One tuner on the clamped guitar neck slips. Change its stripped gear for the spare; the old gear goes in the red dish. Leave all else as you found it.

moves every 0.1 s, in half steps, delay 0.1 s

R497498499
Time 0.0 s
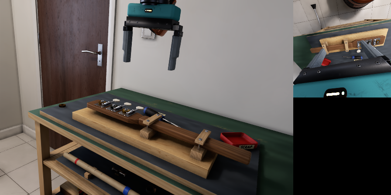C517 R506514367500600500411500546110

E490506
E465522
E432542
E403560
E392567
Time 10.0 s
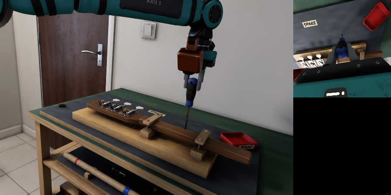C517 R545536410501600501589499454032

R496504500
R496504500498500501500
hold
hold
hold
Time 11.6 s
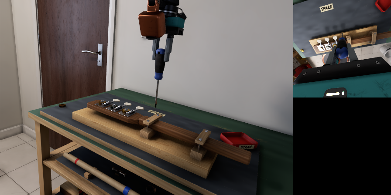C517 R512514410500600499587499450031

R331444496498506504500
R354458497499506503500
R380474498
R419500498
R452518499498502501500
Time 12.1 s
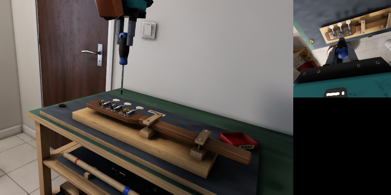C517 R484506410499600497585499447031

R478520499
hold
hold
hold
hold
hold
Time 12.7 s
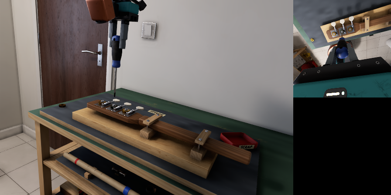C517 R480509410498600497584499446031

hold
R497510499
R497522499
R497532499
R497536499
R497532499
R496530498500496500500
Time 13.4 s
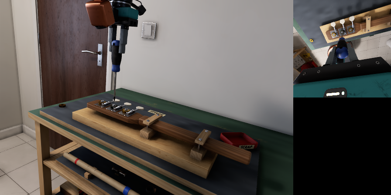C517 R480513410498600497584499446031

R496518498500480500500
R499510498500460500500
R499502498500432500500
R499502498500406500500
R497502499500380500500
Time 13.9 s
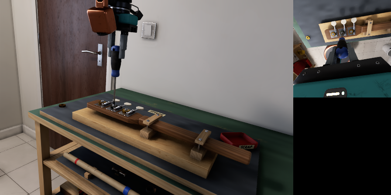C517 R480516410499600497592500461031

R498502499499360498500
R498502500500350498500
R500502500500344500500
R500502500500346500500
R500502500500346500500
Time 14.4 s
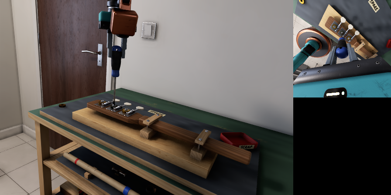C517 R480516410502600497589500545031

R497502500501348498500
R497502500502348499500
R498502501502348499500
R498502501502348499500
R498502500502348500500
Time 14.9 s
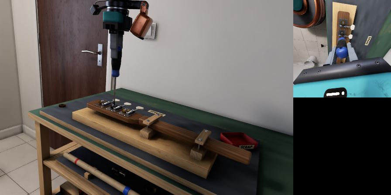C517 R480516410504600499509500600031

R498502500502350500500
R497502501502350501500
R499502502502350501500
R499502502502348501500
R498502501501348502500
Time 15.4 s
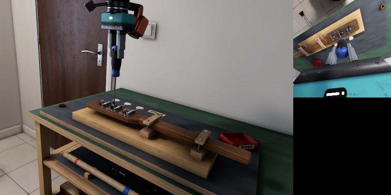C517 R480516410503600502421501562031

R496502500501348502500
R496502501501350502500
R496502500500348502500
R496502499500346502500
R496502499501348503500
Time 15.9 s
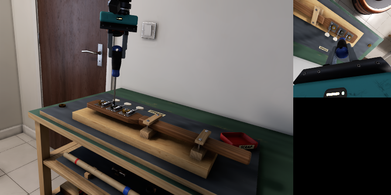C517 R480516410499600503405500467031

R496502500501356503500
R497502500500380503500
R497502500498420501500
hold
hold
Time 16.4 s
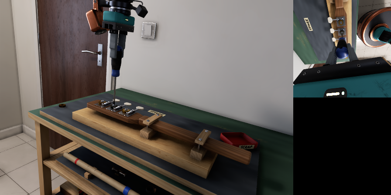C517 R480516410497600501464500407031

hold
hold
hold
R498490501
R498476501501500502500
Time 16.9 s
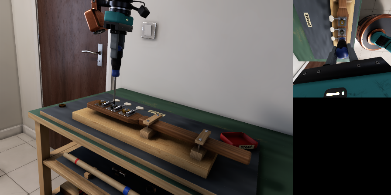C517 R480516410497600501471500404031

R508460498501510504500
R520452496502526506500
R543462491505550509500
R562480485509574514500
R578494474513596516500
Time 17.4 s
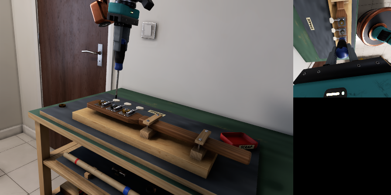C517 R484510410494600503457500410031

R586500465517612518500
R580504457522622516500
R572506454524626513500
R557508455527626510500
R545508458529628505500
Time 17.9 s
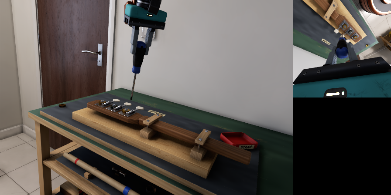C517 R499511403491597522407500464031

R531510465529628500500
R519510474529628495500
R507512490525626489500
R502514501523624484500
R498514516521616483500
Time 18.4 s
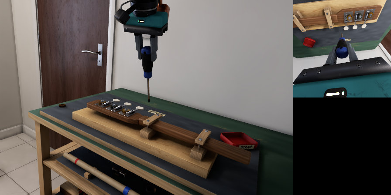C517 R505514398518592536411500546031

R498512527519606481500
R499512538515598478500
R504512548511594478500
R506512556509592479500
R515512567506592478500
